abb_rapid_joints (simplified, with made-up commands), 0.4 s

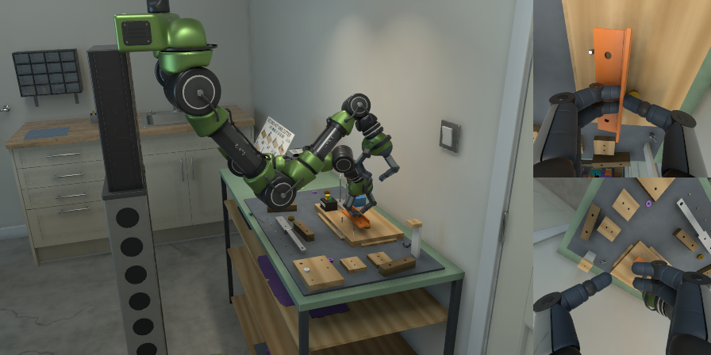R joints -10 30 104 -29 -104 -138, 627 -165 281, 3 8 -100, -72 70 4, 24, tips 0 -21 130, 12 20 130, -12 20 131. L joints -22 28 69 -17 -60 -154, 670 15 76, 0 0 -100, 100 1 0, 0, tips 0 8 128, 12 -8 130, -12 -8 130. Torso joints 705. Base. Camera -30 -1375 778, 23 91 -34, 96 -26 -3
T_ROB_R: MoveAbsJ [-10.2,29.7,103.7,-28.7,-104.1,-138.3], v10, fine, tool0;
T_ROB_R: g_MoveTo 24.4;
T_ROB_R: Set_thumb [0.0,-21.4,129.6];
T_ROB_R: Set_index [11.5,19.8,130.2];
T_ROB_R: Set_middle [-11.5,20.5,131.2];
T_ROB_L: MoveAbsJ [-21.9,28.4,68.9,-16.6,-60.4,-154.1], v10, fine, tool0;
T_ROB_L: g_MoveTo 0.0;
T_ROB_L: Set_thumb [0.0,7.8,128.2];
T_ROB_L: Set_index [11.5,-7.7,130.2];
T_ROB_L: Set_middle [-11.5,-7.7,130.1];
Set_torso [704.9];
Set_base [0.0,0.0,0.0];

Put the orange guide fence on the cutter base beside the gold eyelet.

T_ROB_R: g_MoveTo 24.3;
T_ROB_R: Set_thumb [0.0,-22.0,130.0];
T_ROB_R: Set_index [11.5,19.9,130.1];
T_ROB_R: Set_middle [-11.5,20.1,131.1];
T_ROB_L: MoveAbsJ [-21.6,29.4,67.3,-14.1,-64.3,-155.4], v30, fine, tool0;
T_ROB_L: g_MoveTo 0.2;
T_ROB_L: Set_thumb [0.0,-0.2,124.2];
T_ROB_L: Set_index [11.5,1.3,124.3];
T_ROB_L: Set_middle [-11.5,1.2,124.7];
